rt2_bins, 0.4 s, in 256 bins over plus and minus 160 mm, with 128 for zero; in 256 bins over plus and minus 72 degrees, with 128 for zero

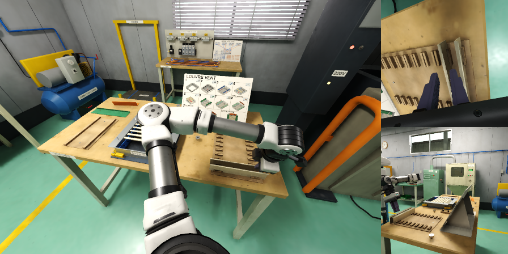R 593 -273 89, 36 -8 -93, -91 18 -36, 19. Base. Head 0 39. Camera 256 0 551, 78 0 -63, 0 -100 0

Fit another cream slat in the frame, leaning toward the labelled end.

0 135 127 112 129 129 128 211 128 128 128 128 128
